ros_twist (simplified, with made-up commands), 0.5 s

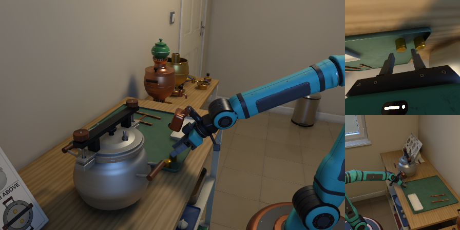R 615 121 51, 69 8 -72, -11 99 0, 44. Camera 414 994 601, 22 -88 -42, -97 -26 4

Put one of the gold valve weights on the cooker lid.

twist: {linear: {x: 0.008, y: 0.001, z: -0.020}, angular: {x: 0.00, y: 0.00, z: 0.00}}
gripper: {position: 0.044}
